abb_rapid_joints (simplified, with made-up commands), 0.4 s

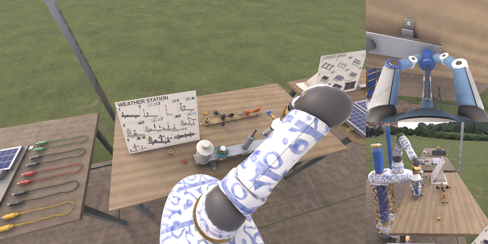R joints 67 42 10 90 -9 49 56, 320 -445 90, 0 0 -100, -33 -94 0, 25, tips 0 -21 146, 19 11 146, -16 10 146. Torso joints 587. Base. Head -14 50. Camera 14 132 757, 62 -16 -77, -25 -97 0
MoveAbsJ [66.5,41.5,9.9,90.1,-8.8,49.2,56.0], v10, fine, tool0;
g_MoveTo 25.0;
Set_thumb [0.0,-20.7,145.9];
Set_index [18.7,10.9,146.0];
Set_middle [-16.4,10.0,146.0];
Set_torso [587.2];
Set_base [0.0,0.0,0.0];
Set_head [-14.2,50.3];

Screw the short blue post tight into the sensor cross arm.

MoveAbsJ [58.2,41.1,-1.9,90.2,1.3,48.6,99.7], v150, fine, tool0;
g_MoveTo 10.3;
Set_thumb [0.0,-0.2,135.3];
Set_index [-6.4,-4.3,130.0];
Set_middle [7.7,-5.1,129.3];
Set_base [0.1,0.0,0.0];
Set_head [-14.1,50.3];
